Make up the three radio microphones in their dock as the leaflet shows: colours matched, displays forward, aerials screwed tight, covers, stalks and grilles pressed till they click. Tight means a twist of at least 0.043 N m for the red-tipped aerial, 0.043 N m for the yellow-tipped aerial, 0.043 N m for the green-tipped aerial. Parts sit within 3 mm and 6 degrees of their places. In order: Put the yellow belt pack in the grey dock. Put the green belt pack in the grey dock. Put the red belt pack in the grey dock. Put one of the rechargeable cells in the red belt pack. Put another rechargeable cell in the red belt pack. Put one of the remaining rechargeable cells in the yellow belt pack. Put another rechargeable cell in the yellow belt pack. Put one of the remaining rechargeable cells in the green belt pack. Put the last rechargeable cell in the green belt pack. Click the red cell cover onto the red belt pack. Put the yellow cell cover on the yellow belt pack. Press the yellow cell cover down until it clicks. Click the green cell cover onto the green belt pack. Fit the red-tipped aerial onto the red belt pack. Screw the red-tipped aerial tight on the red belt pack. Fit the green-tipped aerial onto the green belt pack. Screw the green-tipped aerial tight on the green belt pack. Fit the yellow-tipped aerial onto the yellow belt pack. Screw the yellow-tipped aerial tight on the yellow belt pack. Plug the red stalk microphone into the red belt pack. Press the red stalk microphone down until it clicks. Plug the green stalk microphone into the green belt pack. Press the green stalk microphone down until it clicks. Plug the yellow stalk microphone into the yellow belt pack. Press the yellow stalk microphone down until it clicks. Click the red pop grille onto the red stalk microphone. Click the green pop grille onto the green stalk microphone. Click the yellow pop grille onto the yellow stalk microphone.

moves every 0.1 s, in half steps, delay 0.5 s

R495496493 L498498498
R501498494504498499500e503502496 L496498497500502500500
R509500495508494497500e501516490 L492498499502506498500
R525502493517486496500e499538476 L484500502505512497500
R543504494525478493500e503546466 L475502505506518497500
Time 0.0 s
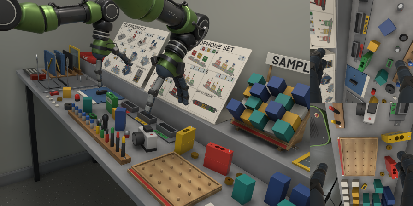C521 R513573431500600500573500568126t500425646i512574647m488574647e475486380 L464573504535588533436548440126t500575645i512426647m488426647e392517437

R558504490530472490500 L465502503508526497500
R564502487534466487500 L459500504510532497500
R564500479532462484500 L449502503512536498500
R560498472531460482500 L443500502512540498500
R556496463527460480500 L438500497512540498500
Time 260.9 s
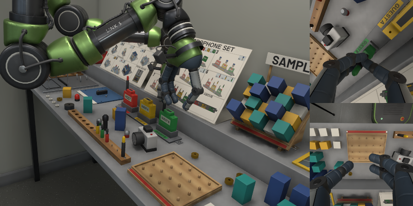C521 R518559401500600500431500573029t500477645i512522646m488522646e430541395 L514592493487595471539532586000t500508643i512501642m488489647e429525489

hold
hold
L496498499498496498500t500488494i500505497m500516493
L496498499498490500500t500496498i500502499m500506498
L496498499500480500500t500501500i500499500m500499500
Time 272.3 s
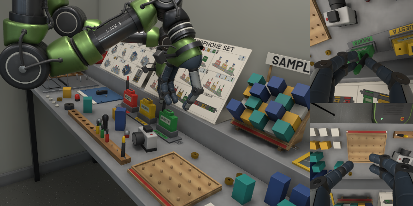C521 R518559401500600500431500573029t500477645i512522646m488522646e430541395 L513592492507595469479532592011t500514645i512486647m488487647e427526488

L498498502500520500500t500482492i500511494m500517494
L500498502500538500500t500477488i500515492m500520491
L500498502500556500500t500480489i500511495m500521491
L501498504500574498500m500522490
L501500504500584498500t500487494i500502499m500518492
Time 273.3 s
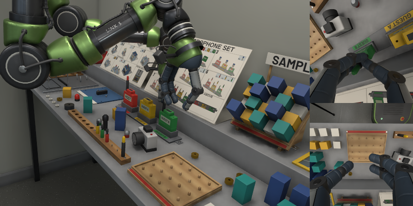C521 R518559401500600500431500573029t500477645i512522646m488522646e430541395 L514592493495595469514532594000t500508644i512502642m488488647e428525489

L498498500t500488495i500503499m500518492
Lt500486493i500504498m500519491
Lt500484492i500506497m500521490
Lt500483491i500507496m500522489
hold
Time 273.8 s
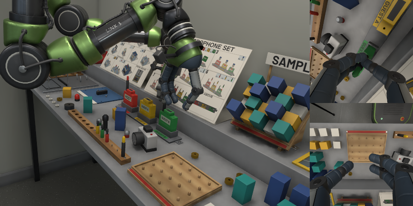C521 R518559401500600500431500573029t500477645i512522646m488522646e430541395 L514592494483595473550532581000t500507644i512501642m488488647e429525489

L496498499498498500500t500491496i500503498m500511495
L496498499498494500500t500501500i500499500m500501500
L496498499500486500500t500502500i500498500m500499500
L496500499500474500500t500503500i500497500m500497500
L494500497500454500500t500503500i500496501m500496500
L492500497500432500500t500508500i500488502m500493499
L493498495500406500500t500510501i500487503m500496499
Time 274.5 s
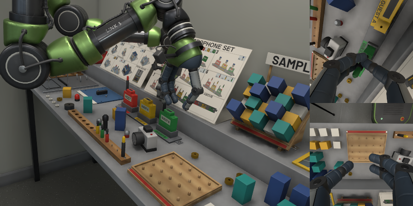C521 R518559401500600500431500573029t500477645i512522646m488522646e430541395 L514592494482595474554532578000t500507644i512501642m488488647e428525489

L493498495500382500500t500510501i500488503
L493498493500366500500t500505501i500492502
L493498493500358502500t500500501
L495498493500362502500
L497498495500372502500
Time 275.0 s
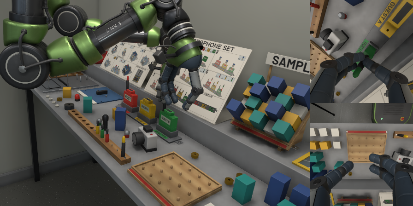C521 R518559401500600500431500573029t500477645i512522646m488522646e430541395 L513592493491595470529532590010t500514644i512493644m488483647e427525489

L497498495500392502500
L498498498500414502500
L498498498500442500500
L498498500500468500500
hold
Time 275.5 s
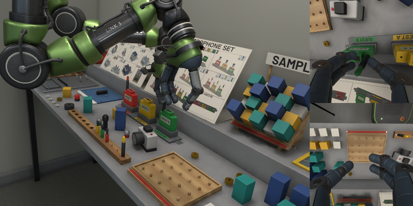C521 R518559401500600500431500573029t500477645i512522646m488522646e430541395 L513592491519595474444532576020t500520646i512483646m488482647e426526488

hold
hold
hold
L498498502t500494500i500504501m500505500
L500498502
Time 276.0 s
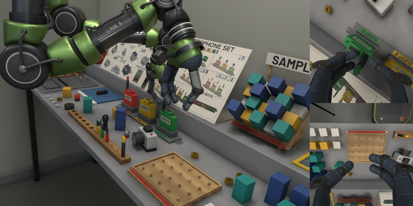C521 R518559401500600500431500573029t500477645i512522646m488522646e430541395 L514592491529595486414532540020t500519646i512483646m488482647e427526488

L500500502500502500500t500494500i500504500m500505500
Lt500494500i500506500m500505500
Lt500494500i500506500m500505500
L498498502500502500500t500500499i500505500m500501500
L498498500500504500500t500501499i500506499
L498498500500506500500t500493498i500503499m500505498
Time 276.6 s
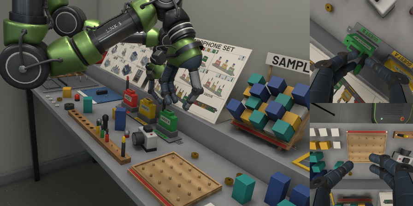C521 R518559401500600500431500573029t500477645i512522646m488522646e430541395 L514592491529595486414532540011t500514646i512486647m488486647e427526488

L498498502500512498500t500484494i500508496m500512496
L498498502500522498500t500479490i500512494m500517493
L495498503500542500500i500511494m500518492
L495498503500566500500m500520491
L497498506500594500500t500484492i500506497
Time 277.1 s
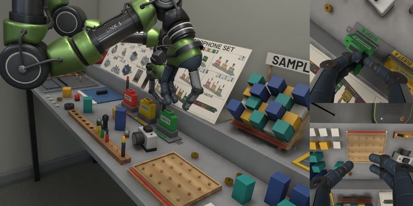C521 R518559401500600500431500573029t500477645i512522646m488522646e430541395 L514592491528595486415531542005t500512646i512494646m488487647e427525488

L499498508500618500500
L501498510500632498500t500483491i500507497m500521491
L501498510502636498500t500485492i500506497m500520491
L501500508502630498500t500487494i500504498m500518492
L501500508502618498500t500489495i500502499m500512495
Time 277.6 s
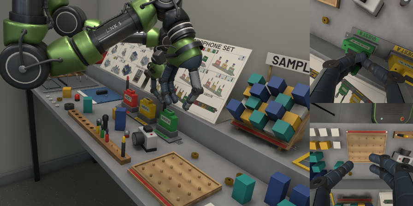C521 R518559401500600500431500573029t500477645i512522646m488522646e430541395 L514592492522595477434532568000t500507644i512500643m488487647e427526488

L501498508502598498500t500490495i500505498m500509496
L501498506500580498500t500488493i500508496m500509495
L501498504500560498500t500486492i500510495m500511495
L502498502500546498500
Lt500486492i500511495m500511495
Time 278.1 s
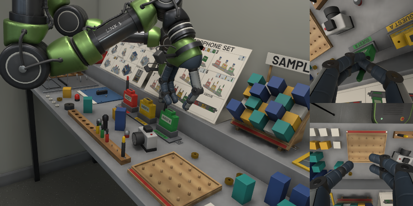C521 R518559401500600500431500573029t500477645i512522646m488522646e430541395 L514592493495595468514532594000t500503643i512498644m488495645e428525489

L502498498500514500500
L500498498
Lm500512494
hold
hold
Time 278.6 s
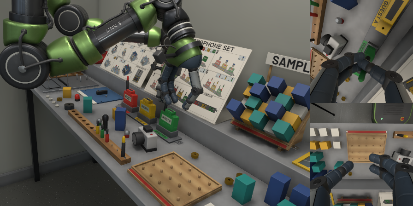C521 R518559401500600500431500573029t500477645i512522646m488522646e430541395 L514592494482595474553532579000t500501642i512498644m488495644e429525489

L498498500500500500500
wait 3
L498498500500494500500t500488493i500510495m500510495
L498498498500488500500t500497498i500501499m500503498
L498498498500478500500t500511502i500490502m500492501
L496498497500466500500t500518503i500484503m500487502
L494500497498446500500t500517503
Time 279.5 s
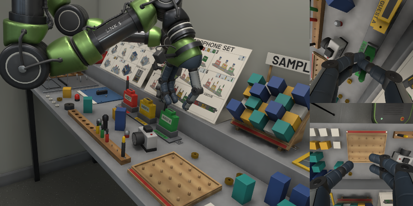C521 R518559401500600500431500573029t500477645i512522646m488522646e430541395 L514592494481595474555532577000t500501642i512498644m488495644e429524489

L492500497498426500500t500515503
L491500495500412500500t500508502i500497501
L491498495500406500500t500502501i500499500
L493498495500418500500t500498500
L494498497500434500500
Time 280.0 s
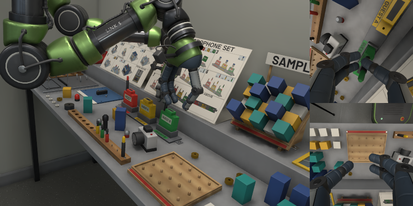C521 R518559401500600500431500573029t500477645i512522646m488522646e430541395 L514592494486595472541532585013t500515644i512485646m488485646e429525489

L498498500500460500500
L498498500
Lt500499500
hold
hold
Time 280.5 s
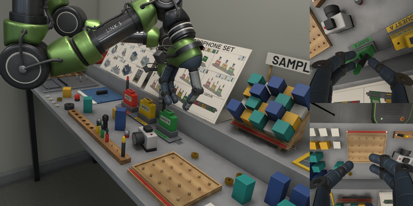C521 R518559401500600500431500573029t500477645i512522646m488522646e430541395 L514592493504595468491532594022t500521646i512482647m488482646e427526489

Lt500495500i500504500m500504500
L494498499t500494500i500505500
Lt500494500i500505500m500505500
Lt500494500i500505500m500505500
L496498501500502500500t500497500i500505500m500505500
Lt500500499i500505500m500501500
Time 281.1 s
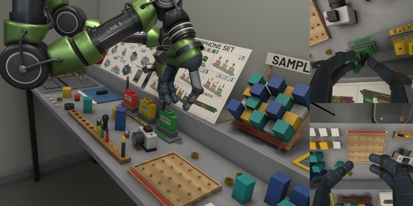C521 R518559401500600500431500573029t500477645i512522646m488522646e430541395 L514592492507595469479532592020t500519646i512482647m488482646e427526489

L498498500500504500500i500505500m500499500
L498498500500504500500i500506500
L498498500500510500500t500494498i500503498m500505498
L498498502500520500500t500486495i500508496m500512496
L500498502500538500500t500483493i500509495m500514495
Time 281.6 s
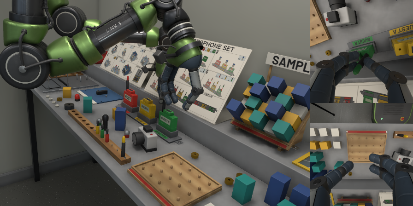C521 R518559401500600500431500573029t500477645i512522646m488522646e430541395 L513592492507595469479532592007t500513646i512489647m488488647e427526488

L499498504500558500500m500514494
L501498504500574500500m500516493
L501500504500584500500i500504498m500517493
L501500504500580498500t500487494i500505498
L501500504500568498500t500486493i500506497m500518493
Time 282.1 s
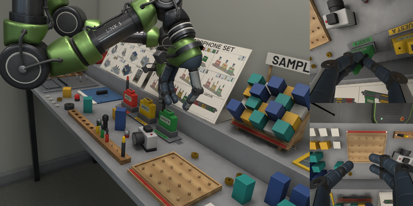C521 R518559401500600500431500573029t500477645i512522646m488522646e430541395 L513592493504595468487532594000t500510645i512498644m488488647e427526489

L500498502500554498500t500484491i500507496m500519491
L500498500500540498500t500483491i500507496m500520491
L498498500500526498500i500507496
L498498500m500521490
hold
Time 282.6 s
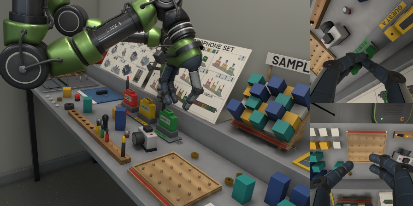C521 R518559401500600500431500573029t500477645i512522646m488522646e430541395 L514592493488595470535532588000t500508644i512500643m488488647e428525489

hold
hold
Lt500492496i500504498m500511496
Lt500499500i500501500m500501500
Lt500502500i500498500m500499500
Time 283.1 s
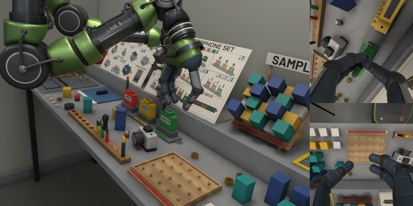C521 R518559401500600500431500573029t500477645i512522646m488522646e430541395 L514592494482595474554532578000t500507643i512501643m488488647e428525489

Lt500503500i500497500m500497500
Lt500504500i500496500m500496500
Lt500509500i500487501m500493499
Lt500515501i500482502m500492499
Lt500515502i500484503
Lt500506501i500489502
hold
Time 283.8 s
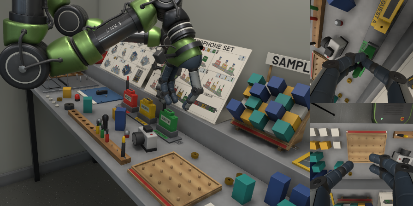C521 R518559401500600500431500573029t500477645i512522646m488522646e430541395 L514592494482595474554532578000t500510644i512499643m488486647e428525489

Lt500498500i500497501
hold
hold
R486508510502492502500 L498480500t500501500i500499500m500499500
R477520521505480505500t500506498i500496499m500496499 L496460501i500499500
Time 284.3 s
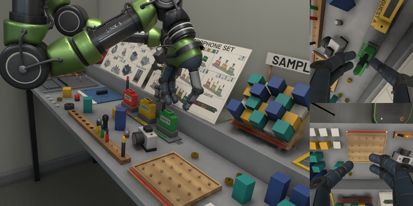C521 R518559401500600500431500573029t500477645i512522646m488522646e430541395 L514592494482595474554532578030t500525645i512480646m488478646e428525489

R458540539510464512500t500503500i500497500m500497500 L487428506500498500500
R444556553514450516500t500504499i500496499m500496499 L470408514500492500500
R432568565515440522500t500511496i500491497m500491497 L441410530502484498500
R427574573515434524500t500501500i500499500m500499500 L412428548506476497500
R424578578512430528500t500506498i500495499m500495499 L388452561506470497500
R424580578510430530500t500497502i500502501m500502501 L377468568508466497500
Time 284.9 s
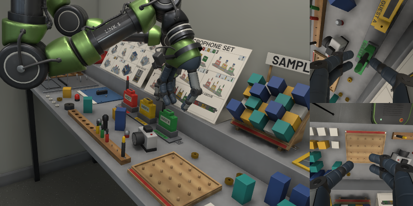C521 R517561403499600502427498568025t500479644i512521646m488521646e427540394 L514589494482595474554532578031t500525645i512477647m488477646e428525489

R424582580508430529500t500495503i500503502m500503502 L373476569508466497500
R424582578506430531500t500494503 L373480569508466499500
R427582575504432529500i500502501 L373482569508464499500
R434578569500438526500t500499500m500501500 L373482569510464499500
R450568554499454520500 L373482569510464499500
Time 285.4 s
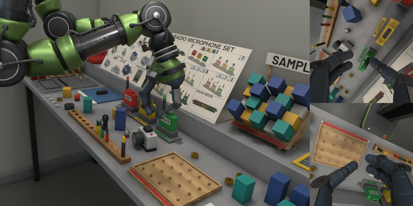C521 R502575416479598506407479530012t500486643i512515645m488515645e419538389 L500574502488596475544528586031t500525645i512477647m488476646e412534490

R467554536500470514500 L373482569510466501500
R481534518501484508500 L373482569510466501500
R491518509 L373482569510464501500
L373482567510464501500
L373482567510464501500
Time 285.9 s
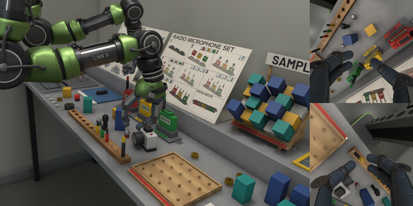C521 R487592432460591492410459485021t500480646i512518647m488518647e423539385 L474570516496598479521521595031t500525645i512477647m488476646e392540490

L373482567512464504500
L373482569512464504500
L375482569512464504500
R498498498 L375484569512466504500
L375484567512466504500
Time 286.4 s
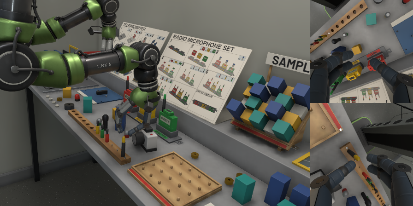C521 R484598435456589488414454476021t500480646i512518647m488519647e425539385 L449566530501599485497515599031t500525645i512477647m488476646e376541486

L375482567509466505500
L378482566509464505500
L384484562509466505500
L404488551509472505500
L426490538507480505500
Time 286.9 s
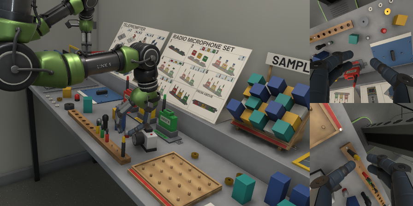C521 R484598435456589488414454476021t500480646i512518647m488519647e425539385 L424562544503600492472508596031t500525645i512477647m488476646e368541479

L454494524503488505500
hold
hold
hold
hold
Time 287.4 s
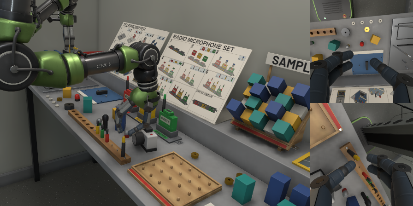C521 R484598435456589488414454476021t500480646i512518647m488519647e425539385 L401559556502600498451502587031t500525645i512477647m488476646e369541475

hold
hold
R500500498
L500500498
hold
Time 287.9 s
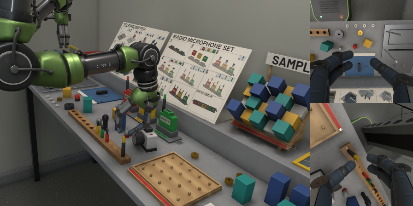C521 R484598435456589488414454476021t500480646i512518647m488519647e425539385 L397558559500600499448501585031t500525645i512477647m488476646e370541476

R500500498
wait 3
R498512498
R498526498
R498544498
R498554498
R498556500
R498548500
R498530500
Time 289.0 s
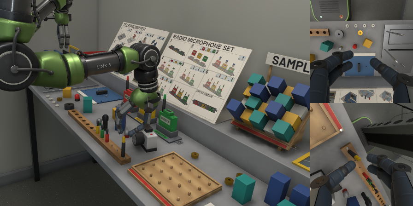C521 R484599435456589488414454476021t500480646i512518647m488519647e425539385 L397558559500600499448501585031t500525645i512477647m488476646e370541476

R498514498
R498504498500500498500
hold
hold
hold
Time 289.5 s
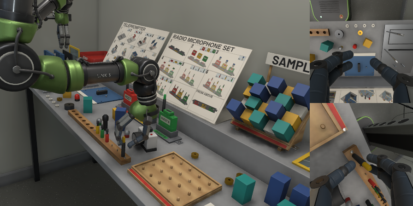C521 R484610435456589488414454476021t500480646i512518647m488519647e426539386 L397558559500600499448501585031t500525645i512477647m488476646e370541476

Rt500505500i500495500m500495500
hold
Rt500505500i500495500m500495500
Rt500505500i500495500m500495500
Rt500505500i500495500m500495500
Rt500505500i500495500m500495500
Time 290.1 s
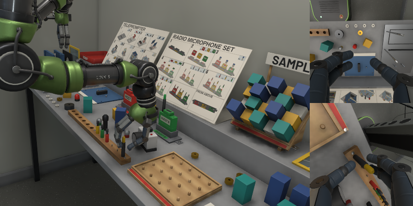C521 R484610435456589488414455476021t500481646i512518647m488518647e426539385 L397558559500600499448501585031t500525645i512477647m488476646e370541476

Rt500501500i500494500m500495500
Ri500494500m500494500
Rt500502499i500498499m500498499
Rt500506498i500497498m500497498
Rt500508497i500496497m500496497
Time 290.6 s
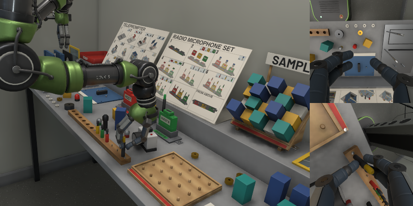C521 R484610435456589488414455476006t500488646i512511647m488511647e426539385 L397558559500600499448501585031t500525645i512477647m488476646e370541476

hold
hold
hold
R498480498
R500458500
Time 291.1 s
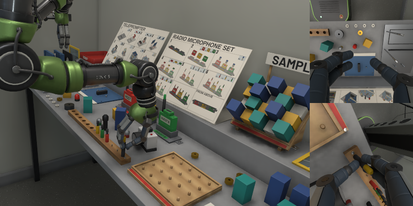C521 R484610435456589488414455476003t500489646i512508647m488509647e426539385 L397559559500600499448501585031t500525645i512477647m488476646e370541476

R501426510500498500500
R503404525500494500500
R506400555500488498500
R510412586500484498500
R514438615500478498500
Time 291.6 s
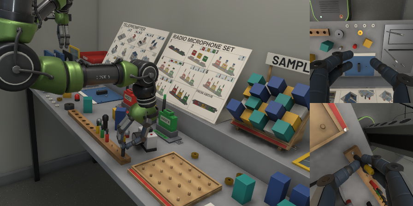C521 R484609435456589488414455476002t500490645i512508647m488509646e425539385 L397559559500600499448501585031t500525645i512477647m488476646e370541476

R518462632500476500500
R519482640500474500500
R518490642502474498500
R516492642502472498500
R517492640505472497500
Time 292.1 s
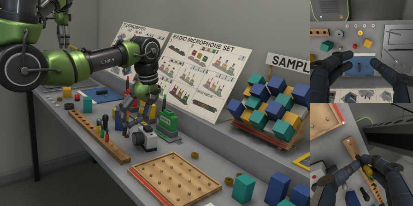C521 R486591444459590485415456470001t500490645i512508646m488508646e433541389 L397558559500600499448500585031t500525645i512477647m488476646e370541476

R517492640505472497500
R516494642505474497500
R516494642502474498500
R516494642502474498500
R517494638504474499500
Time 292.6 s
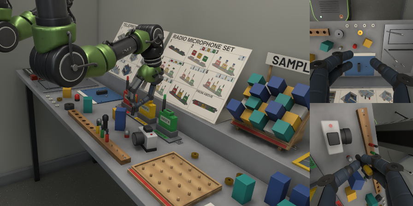C521 R490588473463590477422457454001t500490645i512508646m488508646e449540409 L397559559500600499448500585031t500525645i512477647m488476646e370541476

R516498630505474497500
R512506603505480497500 L499498496
R508514572504486499500
R505512537
hold
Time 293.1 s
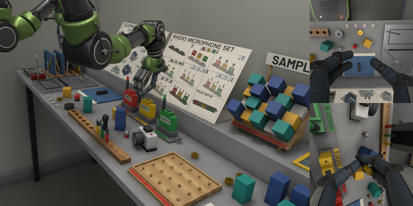C521 R493587503469591472432458440001t500490645i512508646m488508646e460533433 L397559559500600499448500585031t500525645i512477647m488476646e370541476

hold
hold
hold
R498500498
R499502496505500497500
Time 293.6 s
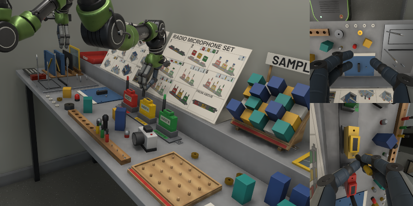C521 R495589521473591470439460431001t500490645i512508646m488508646e464525447 L397559559500600499448501585031t500525645i512477647m488476646e370541476

R499502494509500493500
R499504492511500491500
hold
R499504494
hold
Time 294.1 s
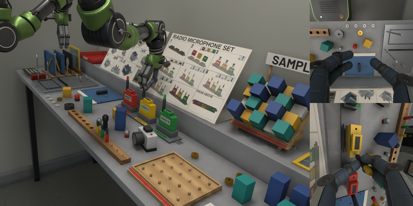C521 R495589521474592471439461431001t500490645i512508646m488508646e464525446 L397559559500600499448501585031t500525645i512477647m488476646e370541476

R500500498
hold
R500498498
hold
hold
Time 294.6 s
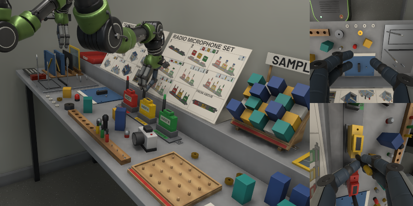C521 R495590520477594475438466429001t500490645i512508646m488508646e462528442 L397558559500600499448501585031t500525645i512477647m488476646e370541476

hold
hold
R501498496
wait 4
R498500498
R498504498
R498506498
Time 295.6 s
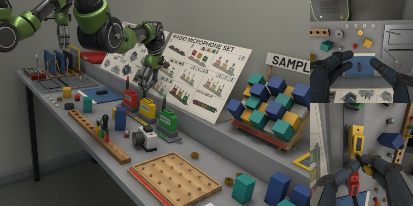C521 R496590520477594475438466429001t500490645i512508646m488508646e462528442 L397559559500600499448501585031t500525645i512477647m488476646e370541476

R498506498
R498506498
hold
R500506498
hold
R501504496
hold
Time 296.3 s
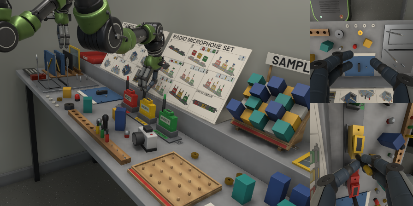C521 R496591520477594475438466429001t500490645i512508646m488508646e462528442 L397559559500600499448501585031t500525645i512477647m488476646e370541476

hold
hold
R501498496500516500500
R501498494500534500500t500506498
R501500492500562500500
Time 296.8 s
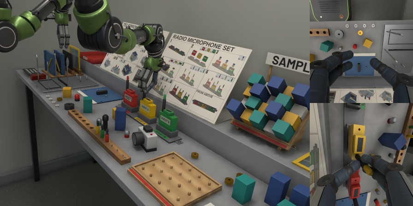C521 R496593520477594475438466429001t500490645i512508646m488508646e462528443 L397559559500600499448501585031t500525645i512477647m488476646e370541476

R501500490500586500500
R502500488500612500500
R502500488500630500500
R500500488500640498500
R500500488500644498500
R496500487500644498500
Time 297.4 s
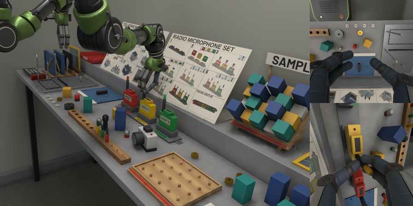C521 R496593520472594481424466445001t500490645i512508646m488509646e462528442 L397559559500600499448501585031t500525645i512477647m488476646e370541476

R495500489500644500500
R493500491500644500500
R491500493500646500500
R489500494498646502500
R488498496500644502500
